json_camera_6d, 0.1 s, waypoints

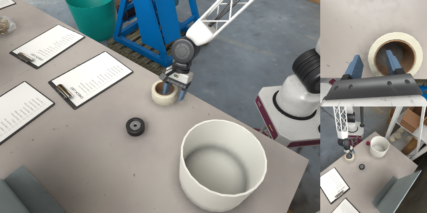R 56 -52 921, -21 84 50, -85 -41 33, 60. Camera 722, -1 -63 -78
{"arm": {"position": [0.056, -0.052, 0.921], "rotation": [-0.484, 0.355, -0.800, -0.850, -0.406, 0.335], "gripper": 0.060}}

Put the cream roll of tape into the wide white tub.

{"arm": {"position": [0.054, -0.045, 0.925], "rotation": [-0.480, 0.354, -0.803, -0.853, -0.401, 0.334], "gripper": 0.020}}
